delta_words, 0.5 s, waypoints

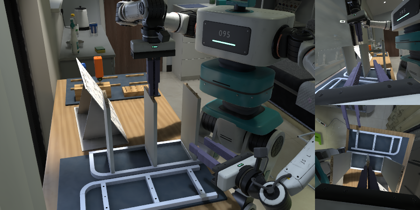R -13 369 879, 0 100 1, -97 1 -25, 4. L 127 477 729, -54 0 84, 84 -1 54, 45. Base. Camera 675, 0 43 90, 100 0 0

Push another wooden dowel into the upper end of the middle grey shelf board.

R down 4 tipaway 0 close 4 L right 0 B500500500
